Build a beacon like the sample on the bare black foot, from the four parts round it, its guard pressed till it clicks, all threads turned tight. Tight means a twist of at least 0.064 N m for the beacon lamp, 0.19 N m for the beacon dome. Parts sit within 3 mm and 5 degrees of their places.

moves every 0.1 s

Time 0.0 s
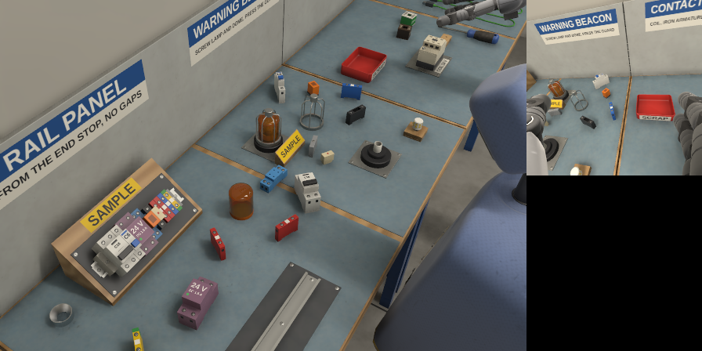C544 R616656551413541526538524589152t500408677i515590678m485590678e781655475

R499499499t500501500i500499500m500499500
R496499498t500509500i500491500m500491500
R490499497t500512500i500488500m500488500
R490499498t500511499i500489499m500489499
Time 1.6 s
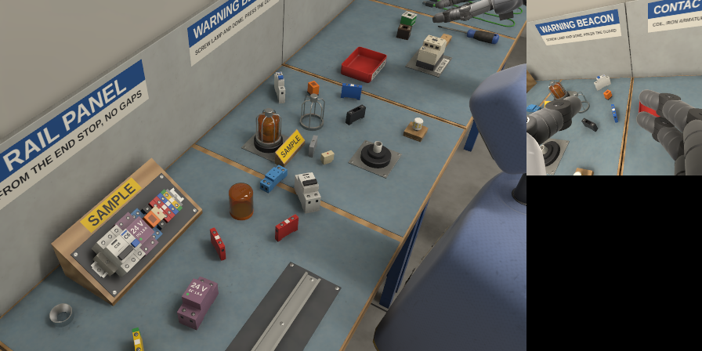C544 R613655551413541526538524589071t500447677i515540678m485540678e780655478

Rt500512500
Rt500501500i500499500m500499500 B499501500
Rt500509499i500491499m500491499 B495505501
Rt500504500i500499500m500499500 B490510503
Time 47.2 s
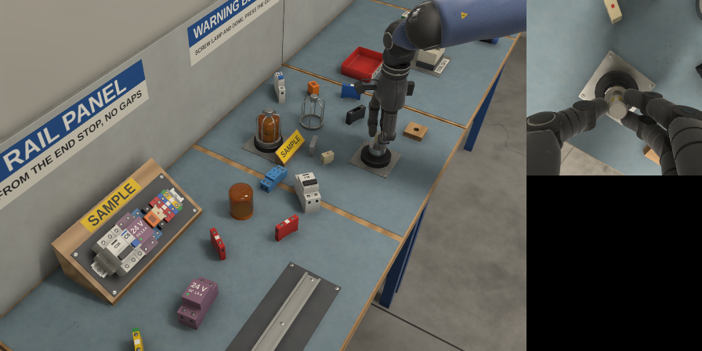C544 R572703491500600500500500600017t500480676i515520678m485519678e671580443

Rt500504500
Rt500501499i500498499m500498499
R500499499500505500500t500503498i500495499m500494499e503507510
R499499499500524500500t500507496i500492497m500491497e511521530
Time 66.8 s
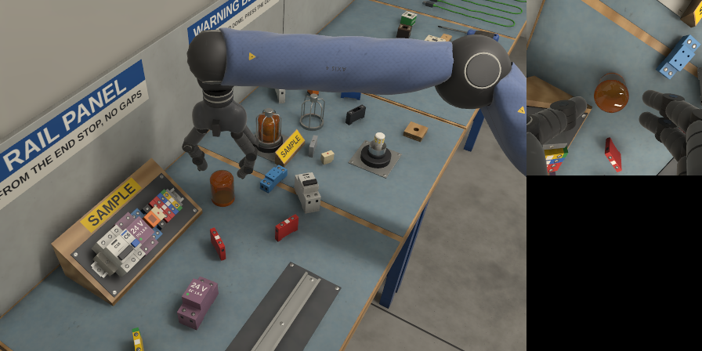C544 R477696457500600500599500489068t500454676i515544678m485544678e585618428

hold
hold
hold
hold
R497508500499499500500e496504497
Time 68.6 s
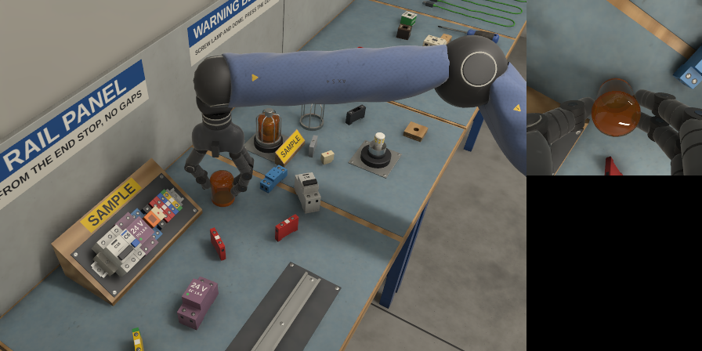C544 R476711457500600500600500492046t500466676i515534678m485533678e586622434

R501492499500499500500
R501481499500496500500
R503468500500491500500
R507462501500488500500
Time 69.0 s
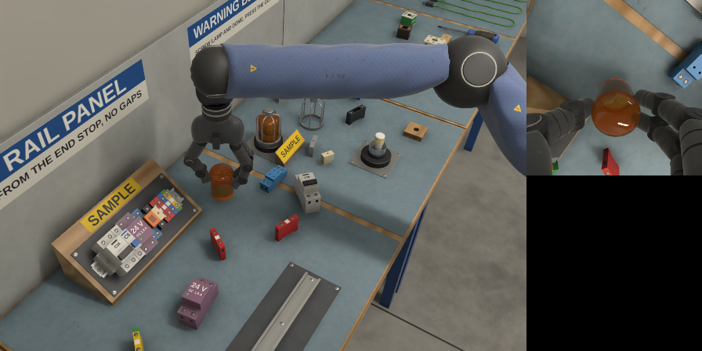C544 R476703458500600500600500498046t500466676i515534678m485533678e585620431

R506475501500492500500
R503491501
R500500500
hold
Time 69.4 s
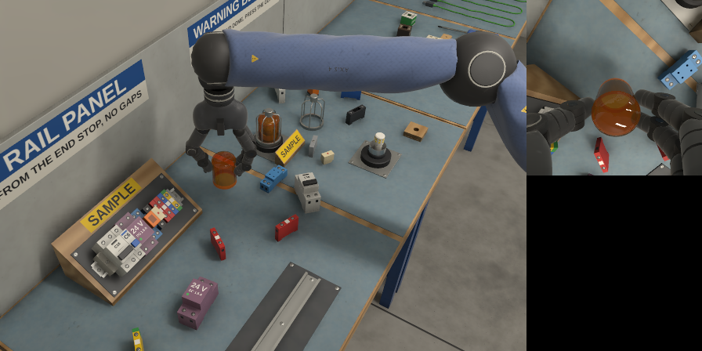C544 R477697458500600499600500505046t500466676i515534678m485533678e586617428

hold
hold
hold
R502499498
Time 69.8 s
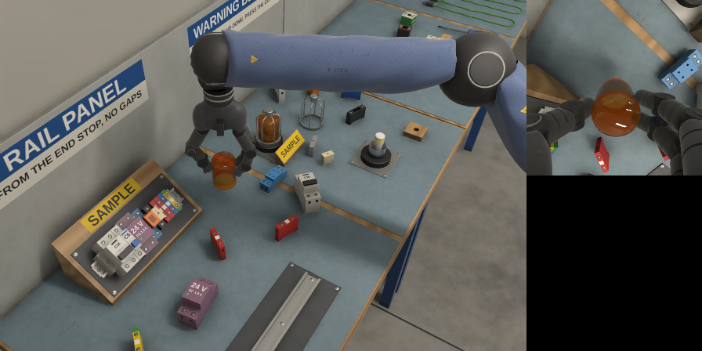C544 R477697458500600499600500505046t500466676i515534678m485533678e586617427

hold
hold
R502498499501499500500
R512494499501496500500e512490505
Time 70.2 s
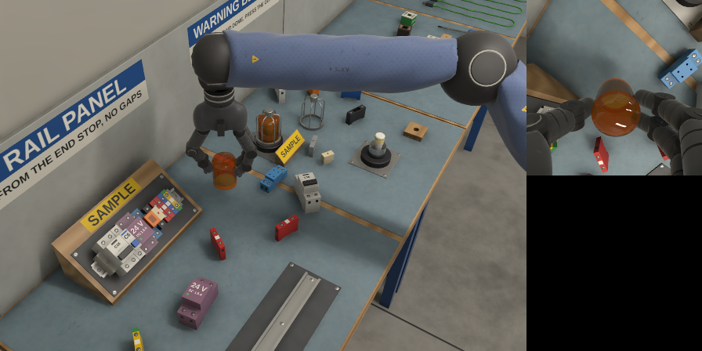C544 R478697458500600500600500506046t500466676i515534678m485533678e586616428

R524489499500492500500e529475508
R539484502500487501500e542465512
R548482504500483501500
R552481509500482500500
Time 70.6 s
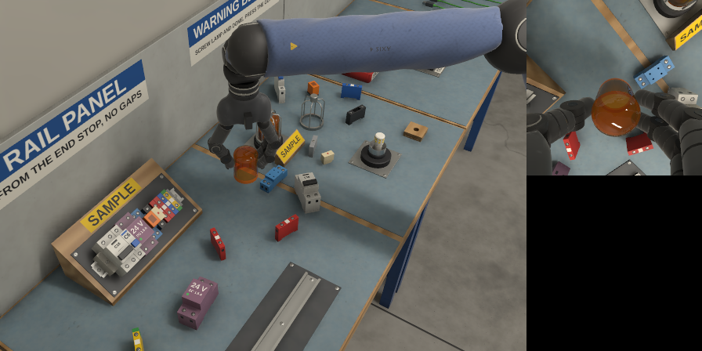C544 R490693459500600501598500521046t500466676i515534678m485533678e604602433

R551482514500482500500
R550484516499482500500e546481517
R550487517499481499500e543485515
R549490518500481499500
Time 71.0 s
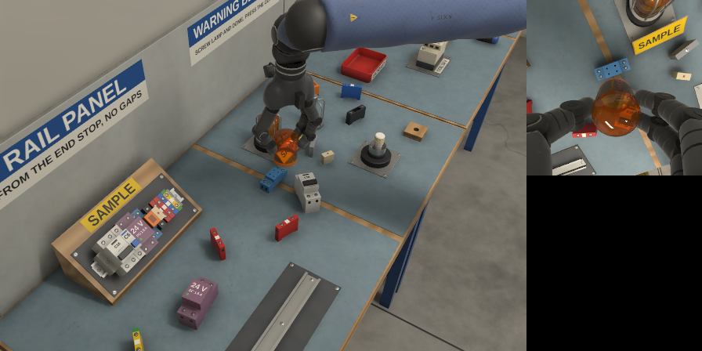C544 R515685466499600500586500551046t500466676i515534678m485533678e627592440

R547493519500482499500
R547495519500482499500
R547497520500481500500
R546498521500481500500
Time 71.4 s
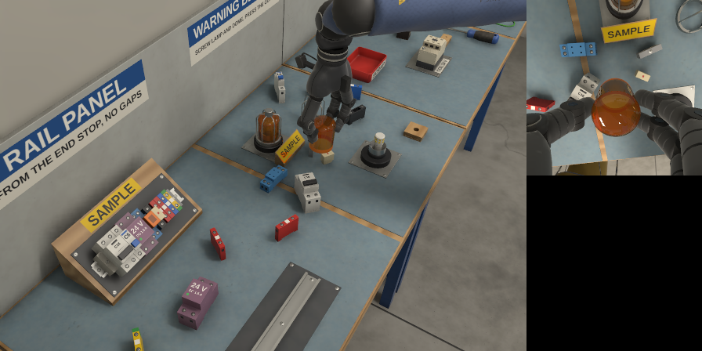C544 R536684475499600500568500573046t500466676i515534678m485533678e646586444

R547499522500482499500e537497510
R545499520500482499500e536502514
R546499521501481499500e536500509
R545499520501482499500e534496502
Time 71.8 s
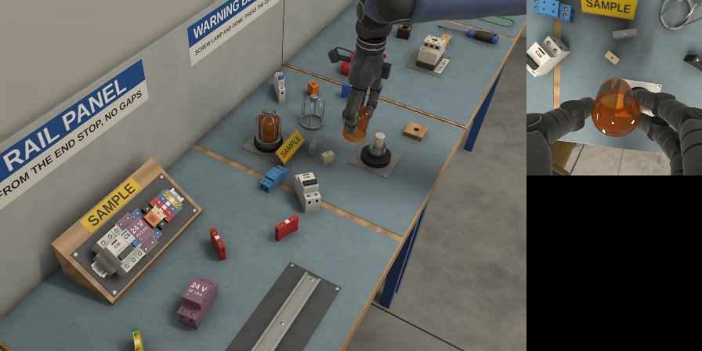C544 R557684485499600500545500589046t500466676i515534678m485533678e664585448

R542500518500483500500e531496500
R532510514500485500500
R519520508500488499500
R508525503501493499500
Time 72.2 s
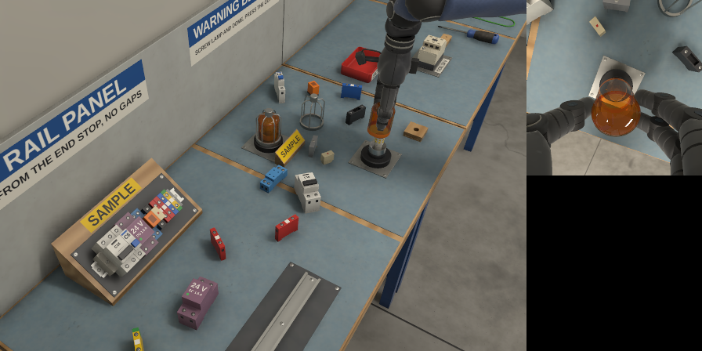C544 R571689492499600500523500597046t500466676i515534678m485533678e675584449

R501523499501496499500
R500513498500498500500
hold
hold
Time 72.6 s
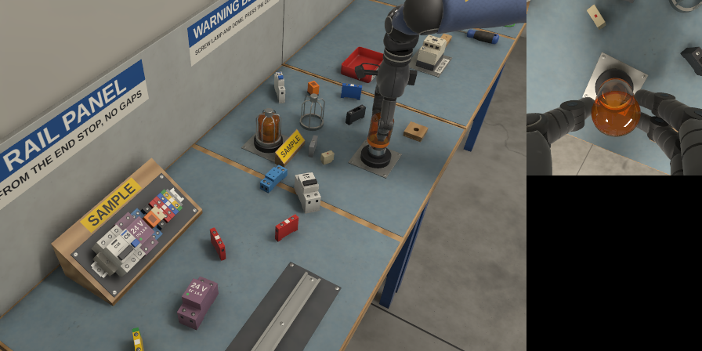C544 R572696492500600500520500598046t500466676i515534678m485533678e676587452

hold
hold
hold
R498499499
hold
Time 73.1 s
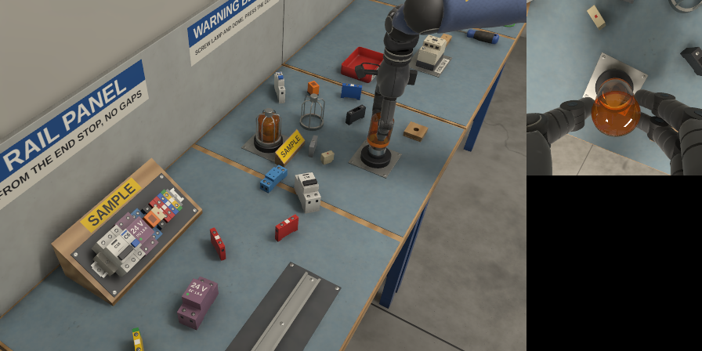C544 R572696492500600500520500598046t500466676i515534678m485533678e676587452

hold
R499498499
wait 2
R500499498
R501501497
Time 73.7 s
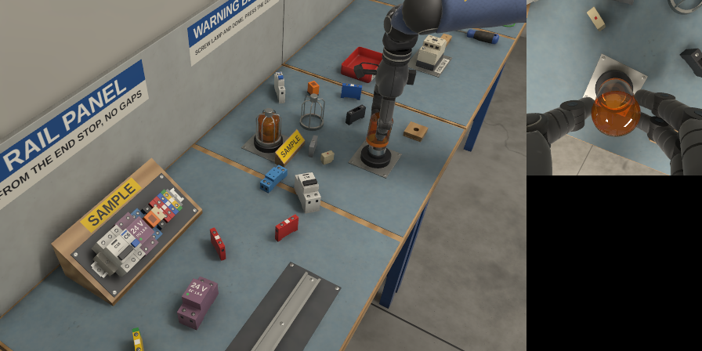C544 R571696492500600500520500598046t500466676i515534678m485533678e676587452

R501502496
R500503497
R499504498
R499504499
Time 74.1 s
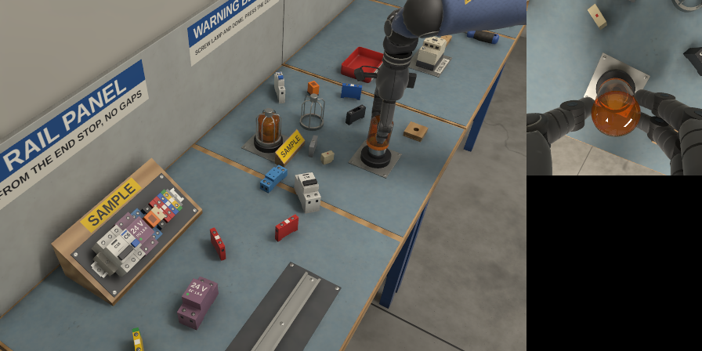C544 R571698492500600500520500598046t500466676i515534678m485533678e676588453

R500504499
R500504498
R500504498
R500504498
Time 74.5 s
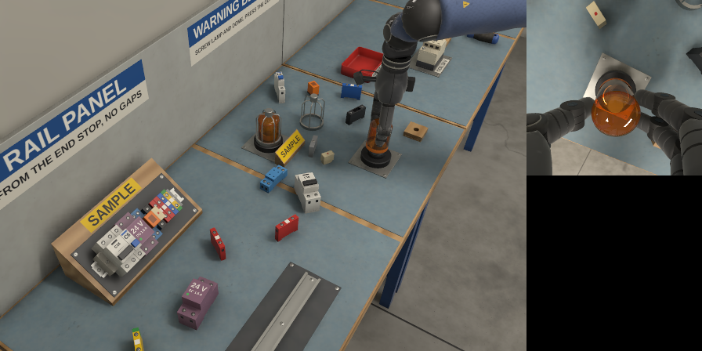C544 R571700492500600500520500598046t500466676i515534678m485533678e676589454

R500504499
R500504499
R500504499
R499503498
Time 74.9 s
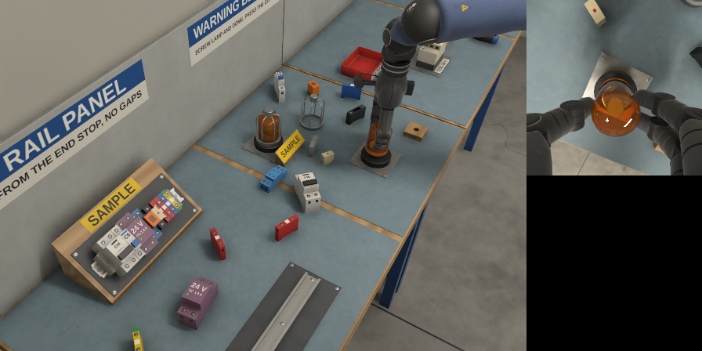C544 R572702492500600500520500598046t500466676i515534678m485533678e676590456

R499503498
R500504499
R500503499
R499498499
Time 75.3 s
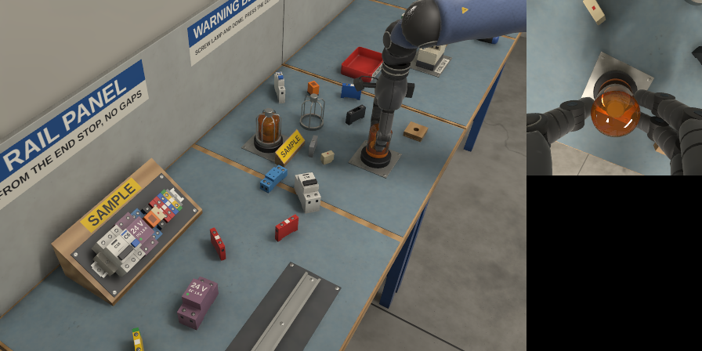C544 R572704492500600500520500598046t500465676i515534678m485533678e676590456

hold
hold
hold
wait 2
R498499499500520500500e503518520
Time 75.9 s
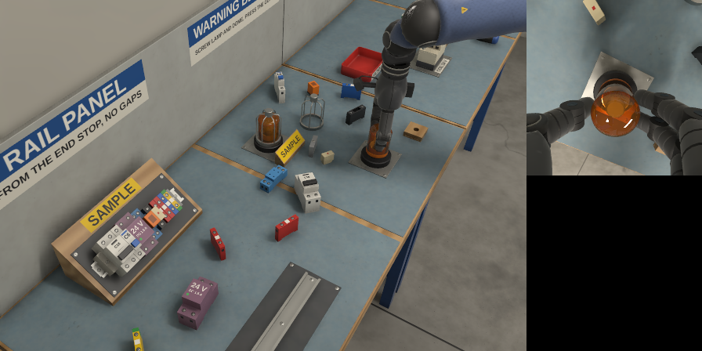C544 R572703492500600501523499597046t500465676i515534678m485533678e676590456

R498499499500541500500
R498499500499548500500
R498499499499549500500
R498499499500547500500
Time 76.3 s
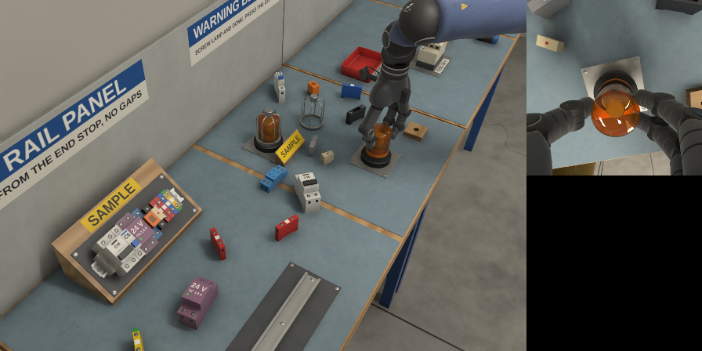C544 R572704492500600500581500559046t500465676i515533678m485533678e678598465

R498499500500545500500e499507507
R498499500499545500500
R498499500499547500500e499510509
R499500500499549500500
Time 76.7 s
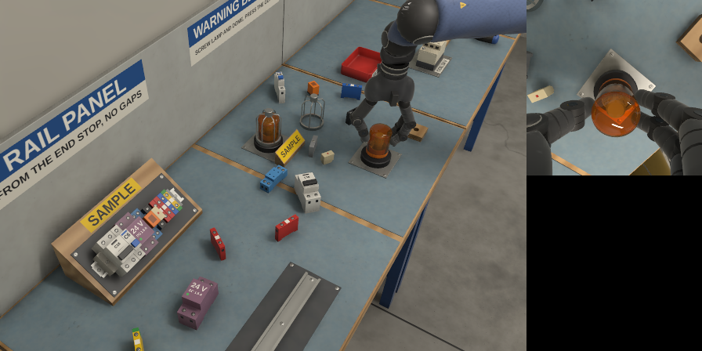C544 R571704492500600500600500493046t500466676i515534678m485533678e678601468

R499499500500549500500
R499500500500549500500e501513511
R500500500500550500500
R500499500500550500500
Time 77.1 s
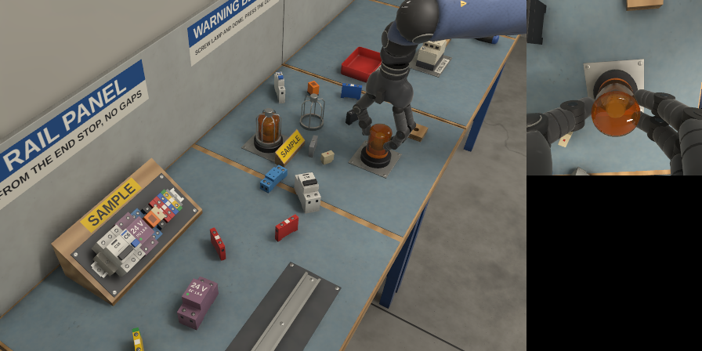C544 R571704492500600501569501428046t500466676i515534678m485533678e679606472

R500500500499549500500e500513510
R500500500499549500500
R500500499500549500500
R500500499500549499500e500509507
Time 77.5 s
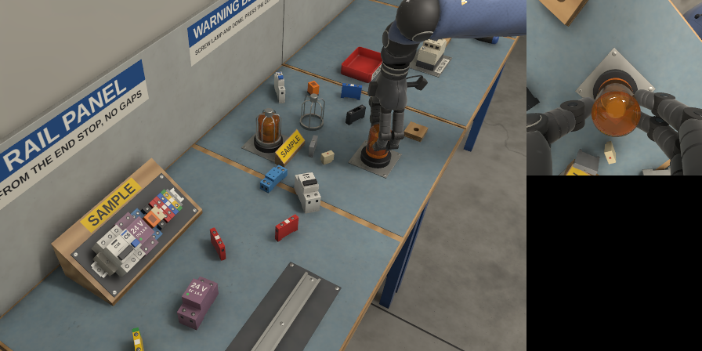C544 R572704493499600501511501401046t500466676i515534678m485533678e680612476

R500499499499546499500e499501501
R500500499499544500500e500501501
R501500499500543500500e501496497
R501499498500543500500e500497498
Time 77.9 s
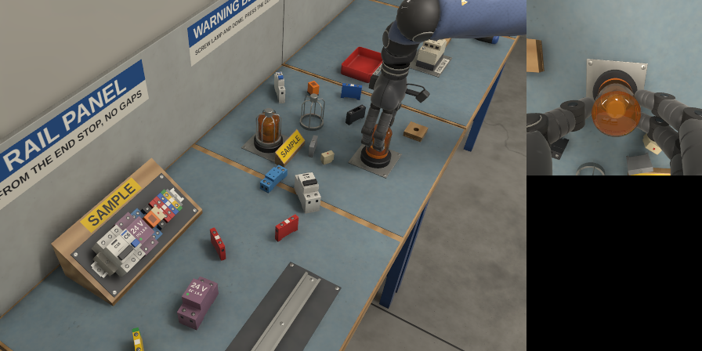C544 R572704493500600501440500420046t500466676i515534678m485533678e680610475

R500499498500543500500
R500500498499543500500e500510507
R500499498499542500500e499499499
R500499498499544500500e499496497
